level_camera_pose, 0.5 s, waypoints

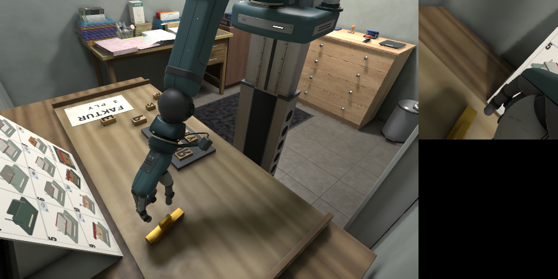R -98 456 320, 12 99 -9, -64 0 -77, 28, tips 15 17 125, 15 77 125, 6 43 74. Camera 534, 3 62 79, 100 -4 0
R476614330512599491436500423028t500500500i500500500m500500500

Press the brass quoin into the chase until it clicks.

R479623328512599489436499423015t500510500i500492500m499500500
